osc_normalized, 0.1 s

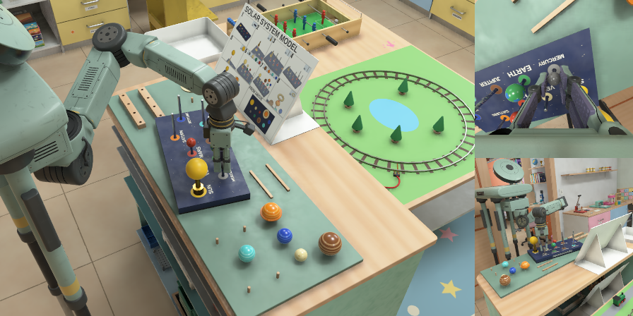R 591 -155 89, 0 1 -100, -71 -71 0, 21. Base. Camera -17 -914 1029, 48 55 -69, 75 -66 0

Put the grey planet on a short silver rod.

[0.000, 0.000, 0.000, 0.000, 0.000, 0.000, 1.00, 0.000, 0.000, 0.000]
